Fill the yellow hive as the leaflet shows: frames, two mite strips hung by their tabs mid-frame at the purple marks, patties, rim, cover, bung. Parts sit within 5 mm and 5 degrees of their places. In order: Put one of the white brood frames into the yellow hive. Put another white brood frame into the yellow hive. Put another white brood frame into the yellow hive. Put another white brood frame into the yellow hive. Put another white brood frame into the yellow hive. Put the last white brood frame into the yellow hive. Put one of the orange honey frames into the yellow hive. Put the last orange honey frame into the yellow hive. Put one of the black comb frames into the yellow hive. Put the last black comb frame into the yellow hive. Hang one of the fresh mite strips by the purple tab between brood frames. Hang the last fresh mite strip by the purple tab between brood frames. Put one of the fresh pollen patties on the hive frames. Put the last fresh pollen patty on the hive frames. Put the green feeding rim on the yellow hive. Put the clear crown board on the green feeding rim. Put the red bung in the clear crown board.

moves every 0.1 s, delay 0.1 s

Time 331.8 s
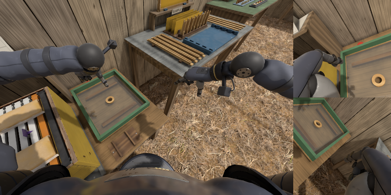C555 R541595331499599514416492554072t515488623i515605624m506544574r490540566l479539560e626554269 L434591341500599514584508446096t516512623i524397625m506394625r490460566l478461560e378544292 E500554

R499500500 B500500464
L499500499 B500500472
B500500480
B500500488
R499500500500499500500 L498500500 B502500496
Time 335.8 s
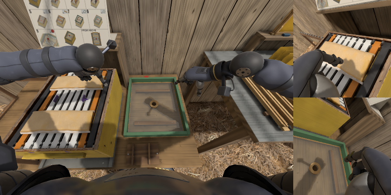C555 R541595331499599514416492553072t515488623i515605624m506544574r490540566l479539560e627555267 L434591341500599514584508446096t516512623i524397625m506394625r490460566l478461560e379544294 E500554

hold
hold
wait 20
R501501502501498500500t500509502i500490502 L504501501499499500500t499497501i500502500m500504500
R502503504502496499500t500517502i500483502 L508502501498497500500t499489501i500510500m500512500e510495509
R505507507503492498500t500515501i500485501 L515505503496494500500t500489501m500512500e519490516
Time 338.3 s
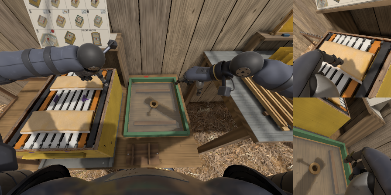C555 R541595332499599515415492552063t515493624i515599625m506544574r490540566l479539560e627555267 L435591342500599513584507447096t515510624i523401626m506396625r490460566l478461560e380544295 E500554

R506510510504488497500t500510500i500489500 L522507504495491500500t500488500i500506499m500512500e526487521
R508512513505486497500t500509500i500489500 L527509504494490500500t500490500i500508499m500512500e535485524
R509512515505484496500t500511500i500489500 L530509505493489500500t500489500i500511500m500512500e538482523
R509513515506484496500t500510500i500490500 L530509505492488499500t500488500i500511500m500512500e541482521
R509514515506483496500t500509500i500495500 L530510505492488499500t500490500i500512500m500511500e542484518
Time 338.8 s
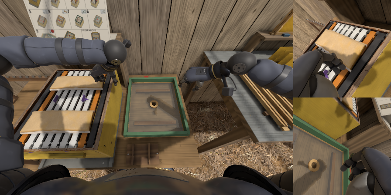C555 R545601338501597523404494529032t515513625i515578626m506544574r490540566l479539560e626556268 L448595343499600502592502462058t515490625i523417626m506417625r490460566l478461560e395537306 E500554

R509516516506483496500t500502499i500494499r500500499l500500499 L529514506493488500500t500491500i500505500m500505500e542488516
R510520517506484496500t501517496i502480495m500500497r500500498l500501498 L528520508493489500500t500498500i500505500m500504500e543491514
R510530517505487497500t500502500i500497500m500500499r500501500l500501500 L523531511494490499500t500497500e540498512
R510539518504490498500i499506501m500500501r500500501l500500501 L516541512496492499500t500498499i500503499e532512511
R508543517502494498500 L507547513498496500500t501490498i500505499m500505499r500499498l501499498e522525510
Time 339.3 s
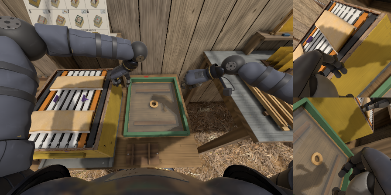C555 R550613348499595532400498501015t515525624i516566624m506544573r490540565l478539559e624561273 L462607347500599490598498482039t515481625i523427626m506427625r490460566l478461560e417532314 E500554

R507543515 L500550513499499500500t500499500i500499500m501500500r500499500l501500500e511532507
R506544512501499500500i500502500 L497551513m500499500r500500501e507536505
R506544512 L497550512l500500501
R507543512 L497550512
R507543512 L497550512t500501500
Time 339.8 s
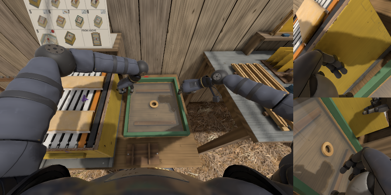C555 R554637355498594534400499497023t515521625i515573625m506544574r490540566l478539560e619570278 L462634354500599488599498485037t515479624i523427625m506427625r490460566l479461560e426549318 E500554

R506540512 L496546512
R504535510 L497540510e509535497
R503524507 L498529507
R502514504 L498518504
R502506502 L499507502
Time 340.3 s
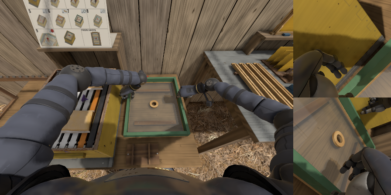C555 R557655360498594534400499497023t515521625i515573625m506544574r490540566l478539560e613580281 L460655359500599488599498484038t515479624i523426625m506427625r490460566l479461560e432566317 E500554

hold
L500500500
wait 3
R499500500
hold
hold
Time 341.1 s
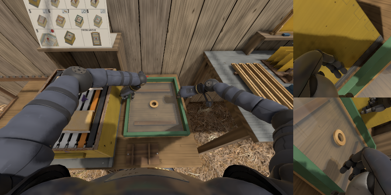C555 R557656361499594534400499497023t515521625i515573625m506544574r490540566l478539560e612581282 L460656360500599488599498484038t515479624i523426625m506427625r490460566l479461560e432567317 E500554

R500499500
hold
hold
R501506501e498500502 L498505499
R502514501 L497511499
R501519501 L497518499
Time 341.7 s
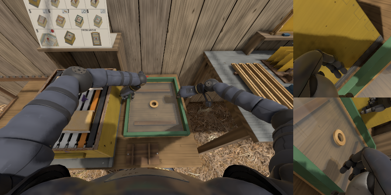C555 R557657361499594534400500497023t515521625i515573625m506544574r490540566l478539560e612581282 L460657360500599488599498484038t515479624i523426625m506427625r490460566l479461560e432568317 E500554

R501521501 L498520500
R501519500 L498518500
R501514500 L499513500
R500507499 L500507499
R499502500
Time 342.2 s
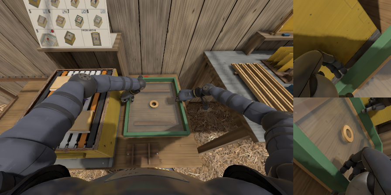C555 R558666361498594534400499497023t515521625i515573625m506544574r490540566l478539560e608586283 L459666359500599488599498484038t515479624i523426625m506427625r490460566l479461560e434574315 E500554

R500500500 L500500500
Rt500505500i499497500 Lt500496500i500504500m500504500
Rt500506500i499496500 Lt500495500i500505500m500505500
Rt500506500i500496500 Lt500495500i500505500m500505500
Rt500505500i500495500 Lt500496500i500505500m500505500
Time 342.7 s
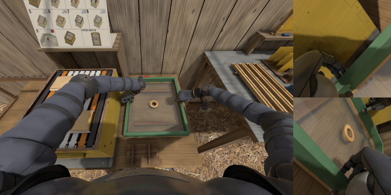C555 R557667362499594534400499497017t515525625i515571625m506544574r490540566l478539560e608587283 L459667359500599488599498484030t515476624i523431625m506431625r490460566l479461560e435575315 E500554

Rt500505500i500495500 Lt500496500i500505500m500505500
Rt500505500i500495500 Lt500496500i500505500m500505500
Rt500504500i500495500 Lt500496500i500505500m500505500
Rt500500499i501495500 Lt500496500i500501500m500505500
Ri501495500 Lt500498500m500505500
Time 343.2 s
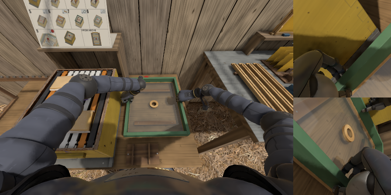C555 R558667362499594534400500497007t515531625i515564625m506544574r490540566l478539560e608587283 L459667359500599488599498484018t515470624i524436626m506439625r490460566l479461560e435575315 E500554

Rt500502500i500499500 Lt500493498i499506499m500503499r500500499
Rt502519494i502484494m500500498r500500498l501500498 Lt502476491i498515495m499511494r500500497l500500498
Rt504535485i506470485m500500497r500500497l501500497 Lt505462481i497522492m499518490
Rt506544476i509461476m500500497r500500497 Lt505458477i497523489m499520488r500500497l501500497
Rm500500497r500500497l501500497 Lt505458477i496524489r500500497
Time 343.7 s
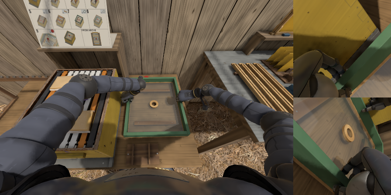C555 R558667362499594534400499497004t515533624i516560625m506544572r490540564l479539558e608587283 L459667359500599488599498484013t516467624i524438626m506441625r490460564l479461558e435575315 E500554

Rm500500497r500500497 Li495524490m498520489r500500497l501499497
Ri509461476m500500497r500500497l501501498 Lr500500497
Rm500500497r500500497l500500498 Lr500500497l500500498
Lm496519490l500500498
R499497500m500500497r500501497l500500498 L501498500r500499497l500500498
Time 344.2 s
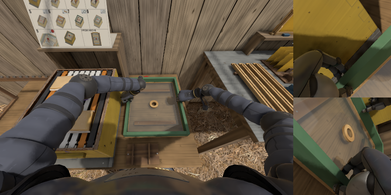C555 R558667362499594534400499497003t515534624i516560625m507544568r490540560l479539554e608587283 L459666359500599488599498485013t519468624i529439626m509442624r490460559l479460554e435575315 E500554

R499493500e500491501 L501494500e501492500
R499487500m500500497l500501498e500485501 L501488500i491524489l500499499e501486500
R499481500e500482501 L501482500e501482500
R498478499m500501498r499501499l500501499e500481500 L500478499r499499499l500499499e499479501
R498474501e501477500 L501474500e498476501
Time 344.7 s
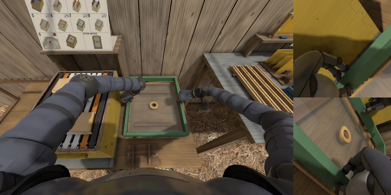C555 R558667361499594534400500497004t516533624i516560625m507544564r490541557l479540552e608587283 L459667359500599488599498485012t520468624i531439625m508442625r490459557l478459552e435575315 E500554

R498472500e502476500 L501472500e497475501
R499473500r500502499l500501499e501477500 L501474499e497476501
R499476500e500478501 L501476499i488524488m497517490r500499499l500499500e499477500
R499478500e499479501 L502478499e500478500
R499478500e500479501 L501478500e500478500
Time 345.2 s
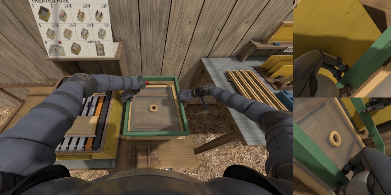C555 R558666361499594534400500497004t516534624i516560625m507545563r490543556l478542550e609587283 L458665359500599488599498485012t520468624i531439625m508442624r490458556l478458551e434575315 E500554

R499477500e501479500 L502477500e500478500
R499477500e500479500 L502478500e500479500
R499477500e500479500 L502478499e500478500
R498478499e500479500 L501478499t500457476i489525488m497517491e500478500
R498477499e500478500 L501477500e499477500
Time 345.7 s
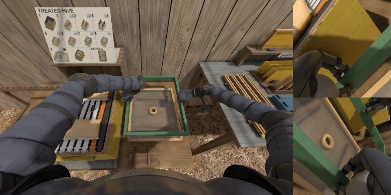C555 R558665361499594534400500497004t515533624i516560625m507545563r490543556l478542550e609587283 L459665359500599488599498485012t520468624i530439625m509442624r490457556l478458551e434574315 E500554

R499478500e499479501 L501478500e500478500
R499477500e500479501 L501477499i494524489e499478500
R499478499e500480500 L501478499e499479500
R499478499e500479500 L501478500e499478500
R499478500e500479501 L501478499e500478500
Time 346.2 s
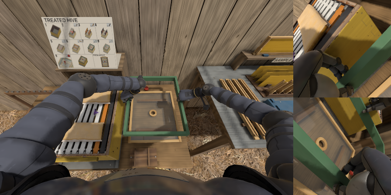C555 R558666361499594534400500497004t516533624i516560625m507545563r490543556l478542550e609587283 L459665359500599488599498485012t521468624i529440625m510442625r490457556l478458551e434574315 E500554

R498477500e500479501 L501477499e499478500
R498477500e500479500 L501478500e499478500
R499479500e499480500 L501479500e500479500
R499478500e499479501 L502478499e500478500
R499477500e500478501 L502477499e499477500
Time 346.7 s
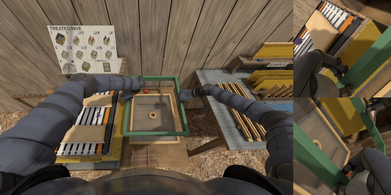C555 R558666361499594534400500497004t516534624i516560625m507545563r490543556l478542550e609587283 L459666359500599488599498485012t521468624i529440625m510442625r490457556l478458551e434575315 E500554

R498476500e500479500 L501477499t498457476m495516492e499478501
R498477500e500480500 L501478499e499478500
R498480499e499480501 L501480500e500480500
R499485499e497483501 L501485500i490524489m498517491e502483499
R499490500e498489501 L501490499e501489499
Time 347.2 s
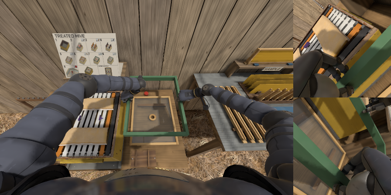C555 R558666361499594534400500497004t516534624i516560625m507545563r490543556l478542550e609587283 L459666359500599488599498485012t521468624i529440625m507442625r490457556l478458551e435575315 E500554

L501495499
Lt497457476m497515492
hold
hold
hold
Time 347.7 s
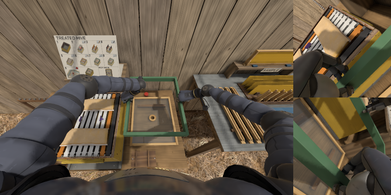C555 R558668361499594534400500497004t516533624i516560625m507545563r490543556l478542550e608586283 L459667359500599488599498485012t521468624i529440625m509442625r490457556l478458551e435575315 E500554

R498496496500500500500 L501496495
R498495491 L501496490e490499500
R498493484 L500494482500500499500e483500499
R498491476499499500500 L500492475499500499500e479497499
R496489468 L498490466
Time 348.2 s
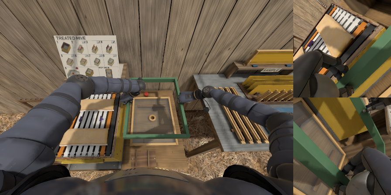C555 R558666356499594534400500497004t516533624i516560625m507545563r490543556l478542550e610585281 L458666354500599488599498486012t521468624i529440625m509442625r490457556l478458551e431575314 E500554

R492489462499499500500 L494489460499501499500
R484489463499499500500 L486489461498500499500
R475491468498499500500 L477491467t496457476i491525488m496514493
R464493478 L466494477e463488492
R455495486 L456496485i493525489m497516492e462487490
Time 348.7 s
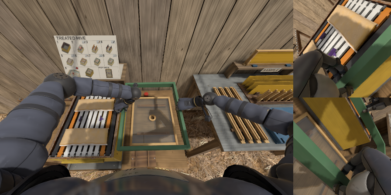C555 R550662340499595531400500496004t516534624i516560625m507545563r490543556l478542550e618580274 L451662336501599486599497487012t519468624i524439625m507442625r490457556l478458551e416571313 E500554

R448496492 L448497492i497524489m499518490e458486486
R445497495 L445497495
R444497496 L445497497
R445498496e473514524 L445499496t499458477m501519490
R445498496e470516523 L445499496e461498472
